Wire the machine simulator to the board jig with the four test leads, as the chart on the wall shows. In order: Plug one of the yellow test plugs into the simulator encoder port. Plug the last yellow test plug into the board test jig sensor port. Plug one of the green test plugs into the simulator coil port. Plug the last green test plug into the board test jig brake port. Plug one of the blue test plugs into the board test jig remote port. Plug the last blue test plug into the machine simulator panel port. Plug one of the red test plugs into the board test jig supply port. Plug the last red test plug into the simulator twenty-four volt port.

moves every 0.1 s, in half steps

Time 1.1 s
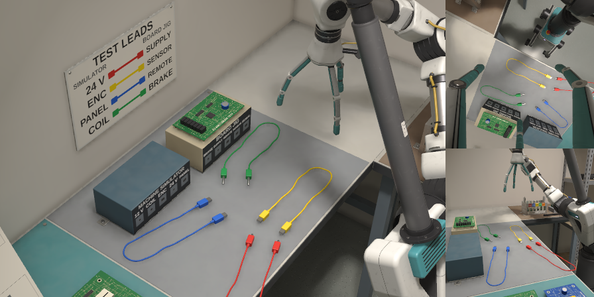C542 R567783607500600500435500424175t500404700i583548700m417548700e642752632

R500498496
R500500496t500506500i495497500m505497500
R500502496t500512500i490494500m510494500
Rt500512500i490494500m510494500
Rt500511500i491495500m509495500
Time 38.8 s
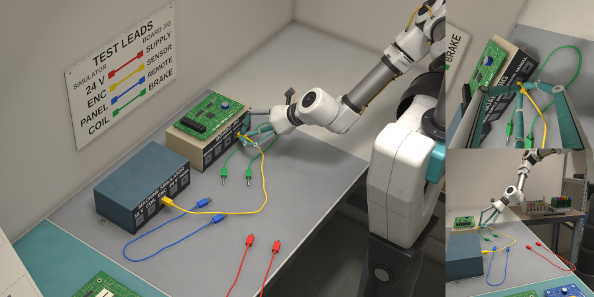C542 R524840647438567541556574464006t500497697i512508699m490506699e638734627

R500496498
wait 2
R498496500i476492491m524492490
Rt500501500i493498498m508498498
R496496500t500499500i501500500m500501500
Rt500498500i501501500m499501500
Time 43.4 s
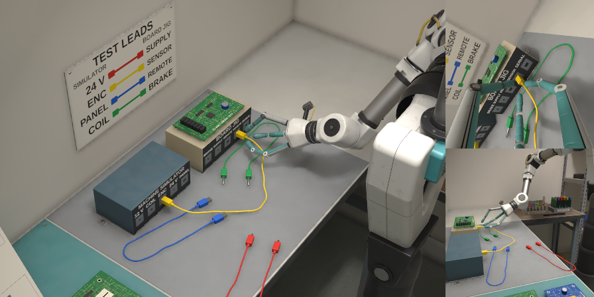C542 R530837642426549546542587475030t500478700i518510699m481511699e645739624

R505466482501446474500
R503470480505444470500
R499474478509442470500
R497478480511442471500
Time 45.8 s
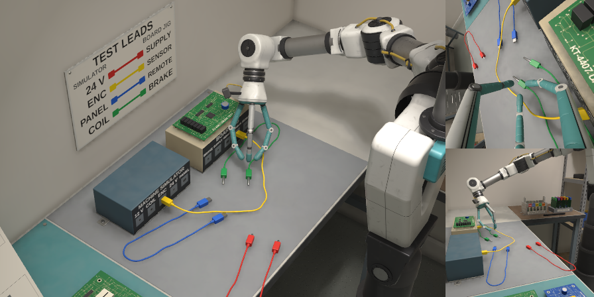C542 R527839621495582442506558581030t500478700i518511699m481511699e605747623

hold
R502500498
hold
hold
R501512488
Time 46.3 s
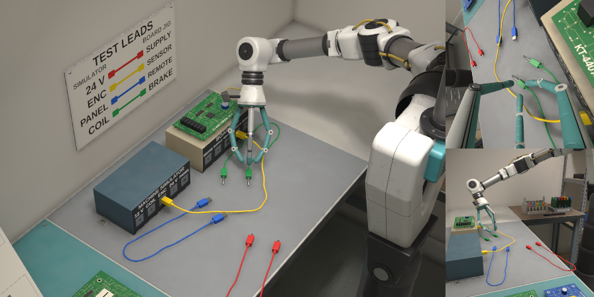C542 R527840621496582443504557582030t500478700i518511699m481511699e603748623

R501528480
R501534476
R499530482500498500500t500504500i498499500m502499500
R500520490t500506500i496498500m504498500
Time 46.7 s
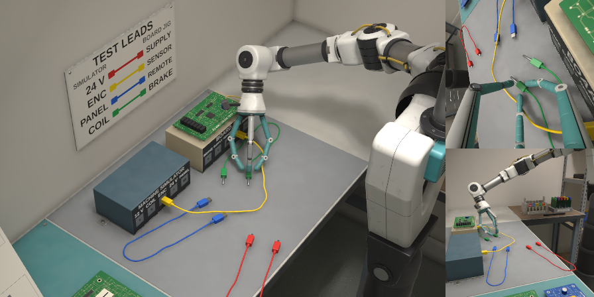C542 R527846618497582443504557582029t500479700i518510699m482511699e603750622

R500514494t500506500i496498500
Rt500506500i496498500m504498500
Rt500506500i496498500m504498500
R502498498t500506500i496497500m504498500
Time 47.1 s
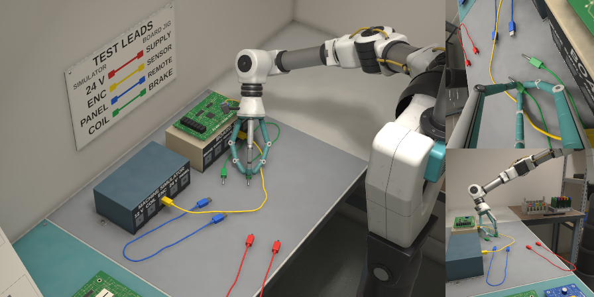C542 R527848618497582443504557582016t500488700i513508700m486508699e602752621

Rt500502499i498499499m501499499
Rt500509496i490494496m510494496
Ri489494496
Rt500509497i488494496m511494496
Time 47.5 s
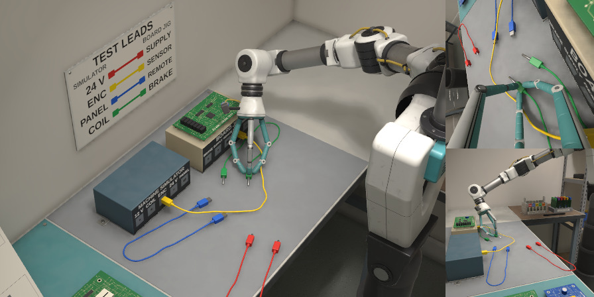C542 R527848618497582443504557582011t500491698i512506699m487506699e602752621

Rt500509498i487494496m512494496
Rt500510497i486493495m514493495
Rt500510497i485492494m515493495
Rt500511496i484492493m516492494
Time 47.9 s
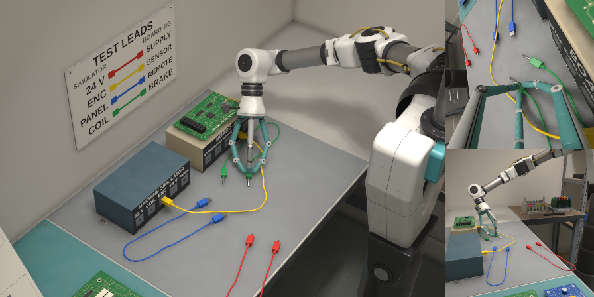C542 R527847618497582443504558582009t500493698i512505699m488506699e602751621

Rt500511496i482491493m518491493
Rt500513496i481491492m519491493
R500498496t500514495i480490491m520490492
R498482492i478489491m521489491
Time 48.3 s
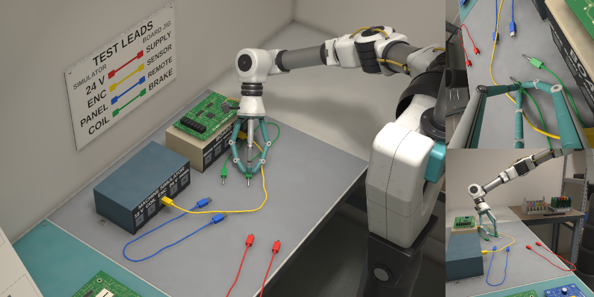C542 R527847618497582442504558582007t500495697i512505699m488505699e602751621

R493464486502502500500t500515494i477488490m523489490e513480511
R482446469498514504500t500513495i476488489m524488490e535474518
R474440449496526508500t500513495i475488489m525488489
R469446437495534518500t500513495i473487488m527487488
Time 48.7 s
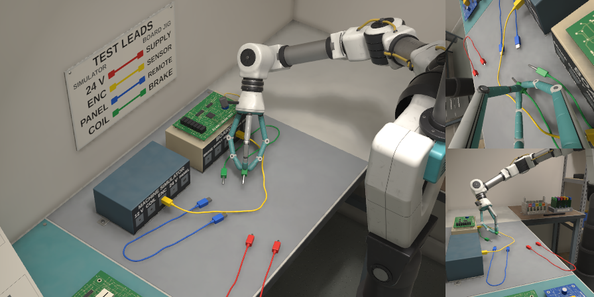C542 R523839612489581443510558581004t500499696i511504699m488504699e608747624

R469458433495538530500t500514494i473486487m527487487
R469470435496540540500
R469478435494542544500
R469482435492550538500
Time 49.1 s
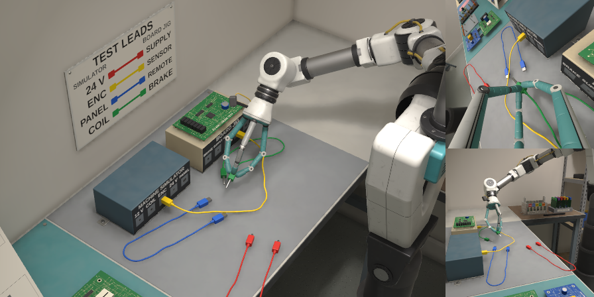C542 R515833601457573447515564576004t500499696i511504699m488504699e626748624

R467486436485560529500
R465490436481566519500t500512495i472487487
R463494436479568515500
R459496436477568511500
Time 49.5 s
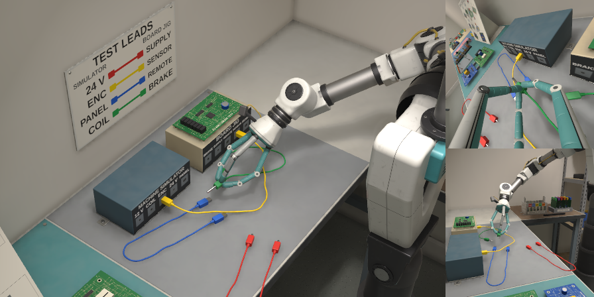C542 R507832591431562462534574558004t500499695i511504699m488504699e639752621

R459498436474568507500
R461496440476560505500
R465492448478552505500e431452531
R470494457480546503500i471488487m528487487e433468521
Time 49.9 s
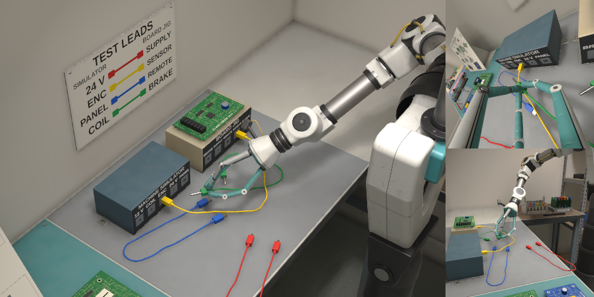C542 R499830583418554481548582531003t500500695i511504699m488504699e631746625

R472502453480550499500e432500505
R464504450478558497500e422526494
R455506444478566493500
R451510444478568491500
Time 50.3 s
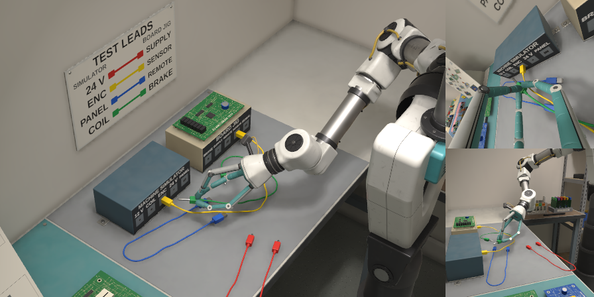C542 R492832575417555502555583500003t500500695i511504699m488504699e616749624

R449510444481568489500
R447512448485568489500
R444516451493568486500
R440520457501570482500i471489486
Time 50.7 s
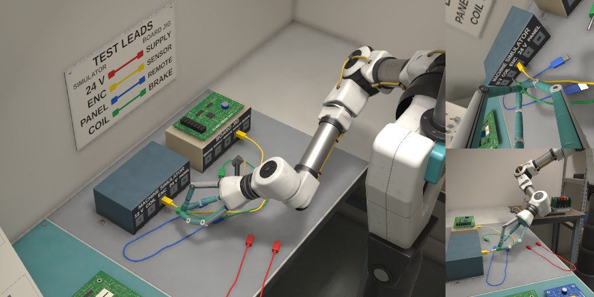C542 R484835568428563530555578470003t500500695i511504699m488504699e595762614

R441522471505556484500
R447526486506536492500
R464522500
hold
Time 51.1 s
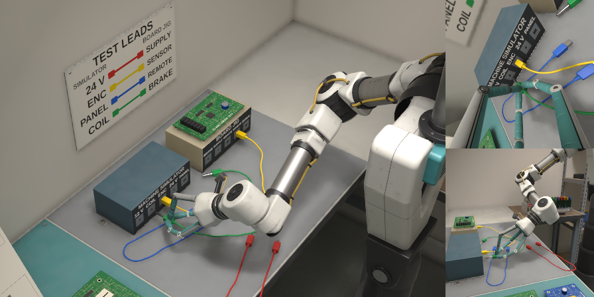C542 R476840567440565546553576461003t500500695i511504699m488504699e578771599

R494500502500502500500
R500498498
hold
Rt500511496i470490487
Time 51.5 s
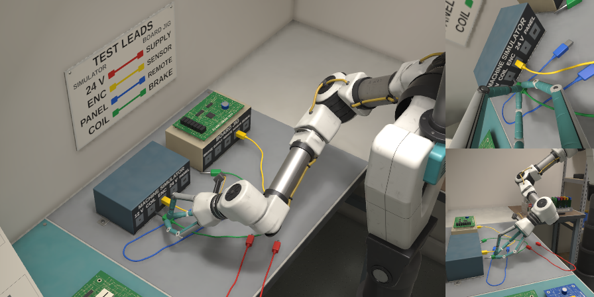C542 R476840567440566546552575461003t500500695i511504699m488504699e578771599

R498498498502500504500
R496496498506502508500
R494496498506502508500
R492498500
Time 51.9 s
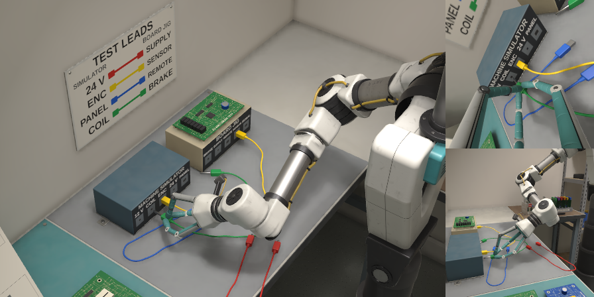C542 R475840568438562548549578462003t500500696i511504699m488504699e578772598

R492498502
R492498504
R490498506
R490498506
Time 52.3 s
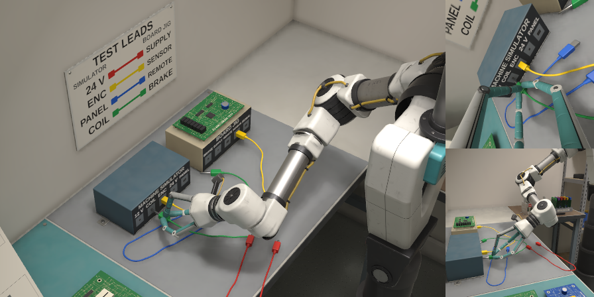C542 R473840569438562548549579462003t500500696i511504699m488504699e577771598

R490498506
R492496504i470490486m529488487
R494496502
R494498502
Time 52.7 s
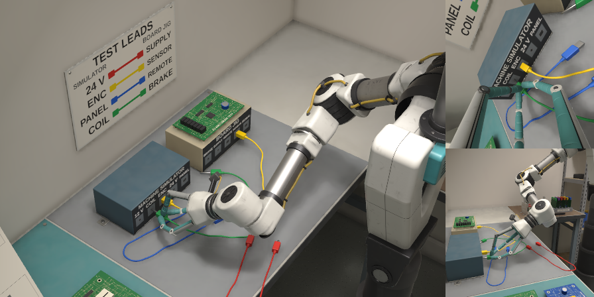C542 R472840570438562548549579462003t500500695i511504699m488505699e577771598

R494498502
R494498502
R492498504
R492498506e494490504
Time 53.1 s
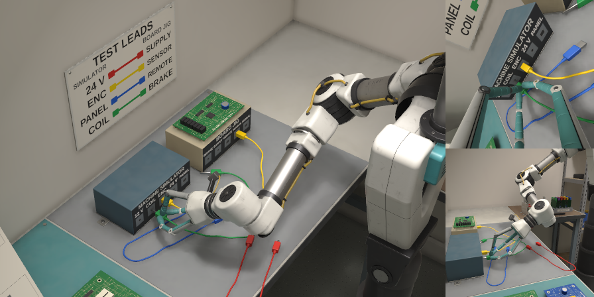C542 R471840570438562548549578462004t500501695i511505699m488505699e576771598

R490498508
R490498508
R488498509
R492498506
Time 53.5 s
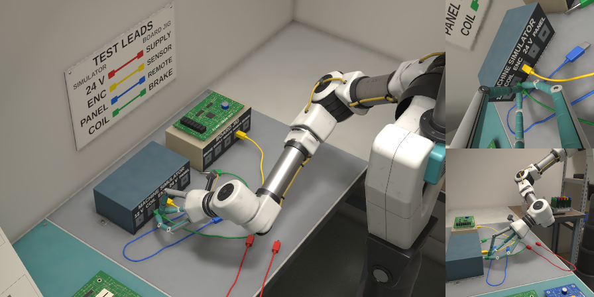C542 R470840571438562548549578462005t500501695i511505699m488506699e576769598

R490496506t500508497m529487486
R488498509
R488498509
R500498498500500500500
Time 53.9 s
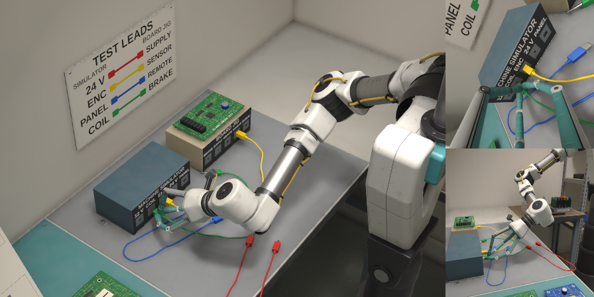C542 R469839572438562548549578462005t500502695i511506699m488506699e575769598

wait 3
Ri469488485m530487486
hold
Rt500507497i472489487m528489487
R498498500t500503499i487495496m513495496
R498498502t500499500i500500501m500500501
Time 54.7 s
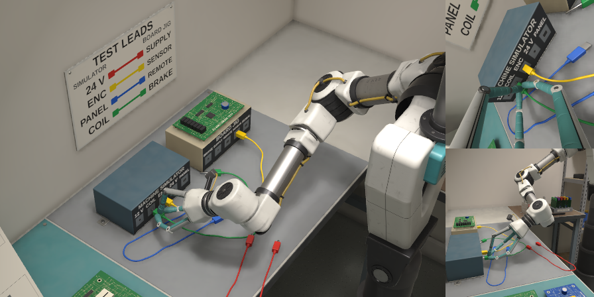C542 R470839572438562548550578462005t500501695i512506699m488506699e575769598

R496498502i501501500m499500500
R496500502502502500500t500498500i501501499m499501499
R500500498t500497500i501501499m499501499
Rt500496501i503502500m497502500
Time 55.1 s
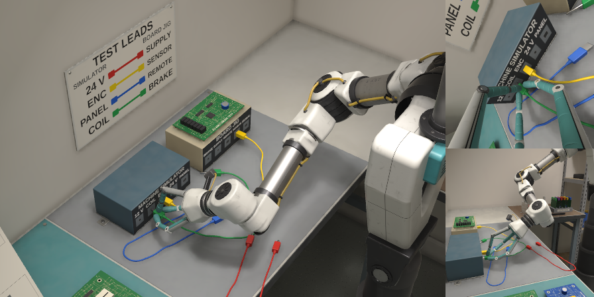C542 R469840572438562549549578462009t500498695i514507699m485507699e575769598

R515506487506500508500t500488502i504503500m496503500
R527514477513498515500t500492504i499500500m500501500
R535520472517498521500t500498503i496498500m504499500
R529516475517498523500t500501501i496498500m504499500
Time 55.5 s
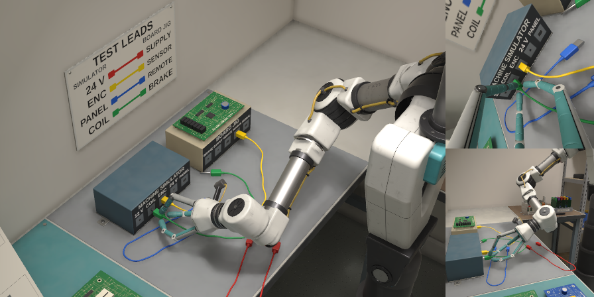C542 R473841569433552552542585468015t500489700i513507699m486508699e577773596

R519510483513498517500t500499500i496498500m504498500
R509506488i496498500m504498500
Ri496498500
Ri496498500m503498500
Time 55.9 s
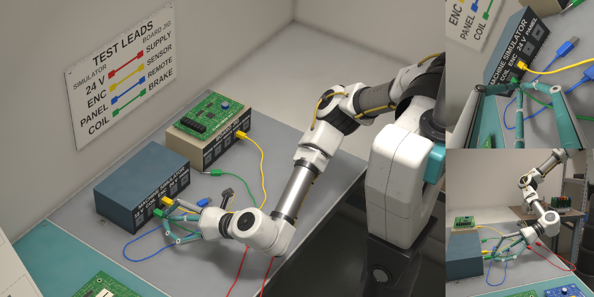C542 R475842568429546554537589472009t500488699i509505699m490506699e579776594

Ri496498500m503498500
Ri496498500m503498500
R500496500i496498500m503498500
R496494502i496498500m504498500
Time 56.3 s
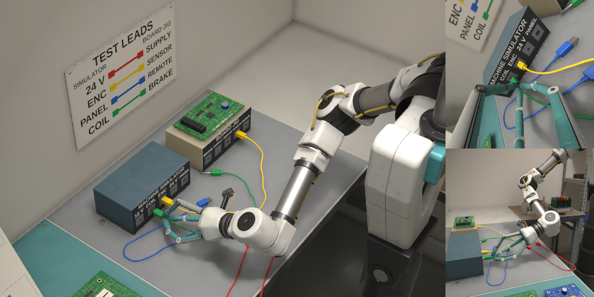C542 R475842568430546554537589472005t500488699i506503700m493504699e579776594

R492492504i495497500m504498500
R488492509m505498500
R486494511i494496499m505497500
R487492513i498498499m506496499
